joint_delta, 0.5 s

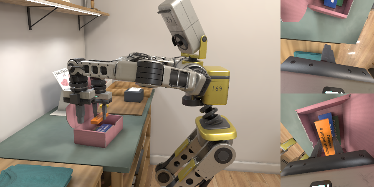R joints 99 -16 -104 49 108 -84 -16, 476 122 104, -1 0 -100, 98 -20 -1, 34. L joints 112 51 -111 81 104 -89 -74, 505 323 162, 0 0 -100, -98 20 0, 0. Torso joints 305. Base. Camera 220 1199 499, 6 -97 -25, -100 -6 1

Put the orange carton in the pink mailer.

R487460501431494494475490 L500500500499501500500500 B500500500
